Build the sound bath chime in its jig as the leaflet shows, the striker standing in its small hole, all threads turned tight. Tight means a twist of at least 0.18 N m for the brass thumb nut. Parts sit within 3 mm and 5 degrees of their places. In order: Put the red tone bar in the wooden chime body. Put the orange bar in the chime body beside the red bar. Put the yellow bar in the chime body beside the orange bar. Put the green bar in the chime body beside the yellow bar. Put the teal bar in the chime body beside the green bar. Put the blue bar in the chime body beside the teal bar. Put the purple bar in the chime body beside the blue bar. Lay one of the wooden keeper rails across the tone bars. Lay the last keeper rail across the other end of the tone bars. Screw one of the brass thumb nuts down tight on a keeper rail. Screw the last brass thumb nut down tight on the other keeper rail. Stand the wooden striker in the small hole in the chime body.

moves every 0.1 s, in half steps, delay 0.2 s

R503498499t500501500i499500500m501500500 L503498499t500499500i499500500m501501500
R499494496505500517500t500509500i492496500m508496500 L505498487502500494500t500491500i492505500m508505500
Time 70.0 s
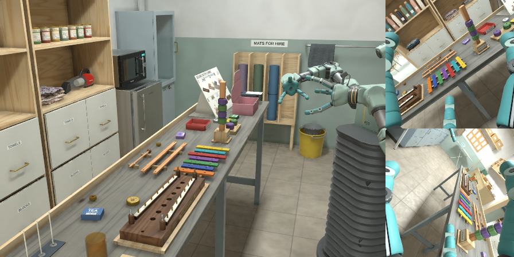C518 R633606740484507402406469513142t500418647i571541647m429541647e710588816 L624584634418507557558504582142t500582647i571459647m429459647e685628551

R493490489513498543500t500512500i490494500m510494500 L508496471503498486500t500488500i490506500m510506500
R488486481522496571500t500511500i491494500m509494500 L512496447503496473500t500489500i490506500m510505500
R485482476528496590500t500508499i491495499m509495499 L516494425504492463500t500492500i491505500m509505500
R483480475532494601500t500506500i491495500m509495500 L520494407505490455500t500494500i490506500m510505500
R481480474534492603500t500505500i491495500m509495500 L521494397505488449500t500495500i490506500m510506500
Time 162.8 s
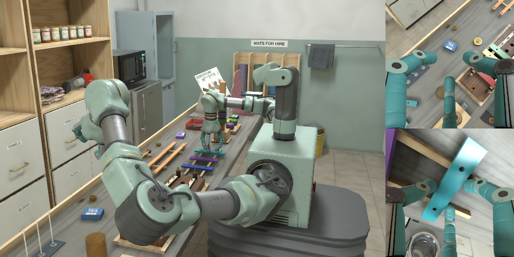C518 R522658669500600500532500595044t500470647i526515646m475515647e590604653 L436584489468567567564463568043t500530647i526485646m475485647e481584398

hold
Rt500505500i498499501m502498501
Rt500506500i497498501
R503502497t500506500m503498501
Rt500502499i501499500m500499500
Rt500505498i497496498m504496498
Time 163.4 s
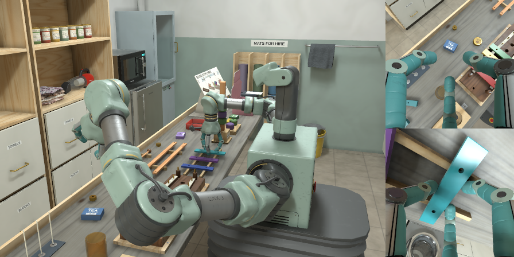C518 R522659669500600500532500595038t500472647i523514646m477514647e590605653 L436584489468567567564463568043t500530647i526485646m475485647e481585398

Rt500508497i493494496m508494496
Rt500507497i494495497m506495497
Rt500506498i497497499m503496498
Rt500505498m500496499
Rt500506498
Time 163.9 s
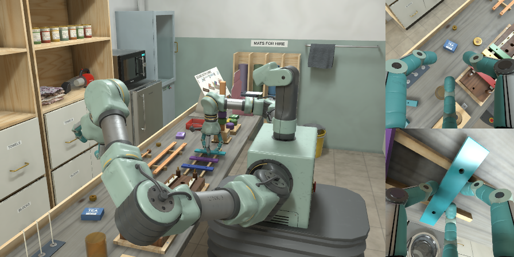C518 R522660669500600500532500595033t500473647i520513645m481513645e591605653 L436584489468567567564463568043t500530647i526485646m475485647e481584398

Ri499496499m500495499
hold
hold
R501478498
R501456498
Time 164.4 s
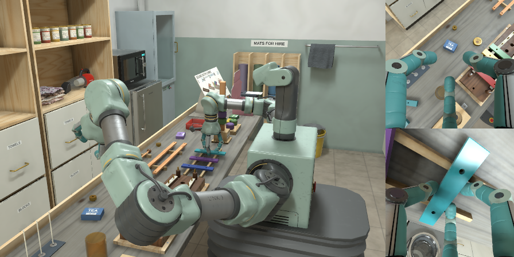C518 R522660669500600500532500595034t500473647i520513645m480513645e591605653 L436584489468567567564463568043t500530647i526485646m475485647e481584398

R498426493
R496402486i500495499
R490388467t500507498m501495499
R484388443i499494499m502494499
R474416410t500508497i498494498m503494498
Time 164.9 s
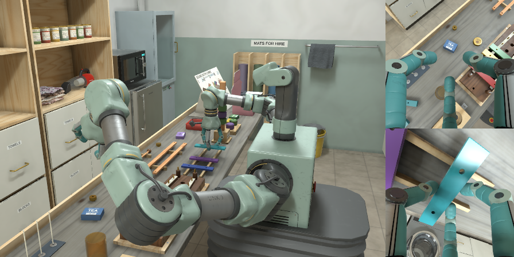C518 R522653669500600500532500595034t500473647i520513645m480513645e590603653 L436584490468567567564463568043t500530647i526485646m475485647e481584398

R464448386
R459478369i498495499m502494498
R457490362
R456496359i496497498m504496498
R456496359
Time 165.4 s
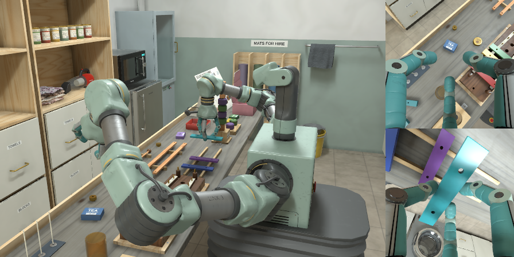C518 R516636652500600501532499595033t500473647i520512645m481512645e584597652 L436584489468567567564463568043t500530647i526485646m475485647e481584398

R456498359
R458498360
R458498360i498495499
R458498360e388488473
R456498359
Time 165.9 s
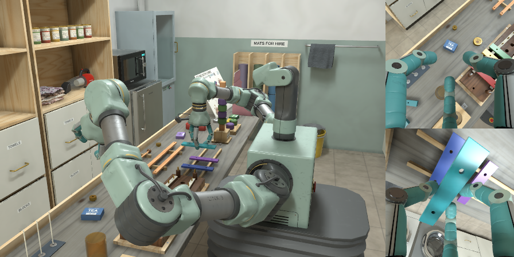C518 R508636627500600501532499595032t500473647i518513645m482513645e569595651 L436584489468567567564463568043t500530647i526485646m475485647e481584398

R456498359
R456498359
R457498362
R457496362
R457496362
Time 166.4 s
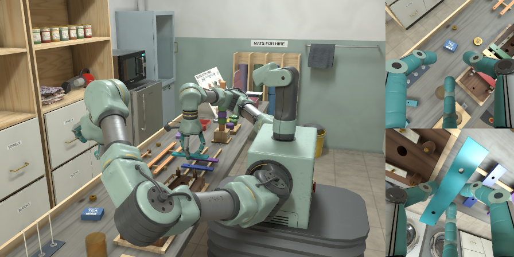C518 R498636596500600501532499595032t500473647i518513645m482513645e545593645 L436584489468567567564463568043t500530647i526485646m475485647e481585398

R457498362
R459502365
R465516382
R472530405e425528429
R482542436i497496498e449540452
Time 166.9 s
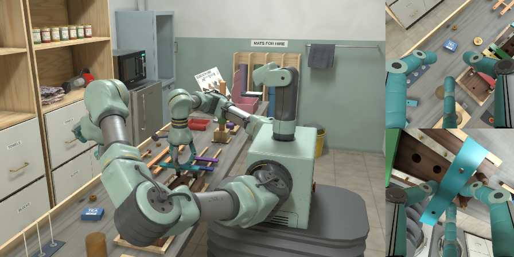C518 R488636568500600501532499595032t500473647i518513645m482513645e520592628 L436584489468567567564463568043t500530647i526485646m475485647e481585398

R492544463
R497532484
hold
hold
hold
